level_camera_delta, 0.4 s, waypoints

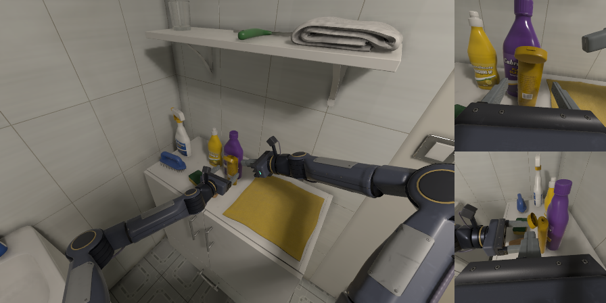R 68 495 569, -72 42 55, 61 0 80, 0. L -2 581 608, 51 17 84, 85 -1 -52, 86. Camera 694, 0 61 79, 100 0 0

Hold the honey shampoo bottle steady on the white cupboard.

R470514487500499500501 L524509541500495500500
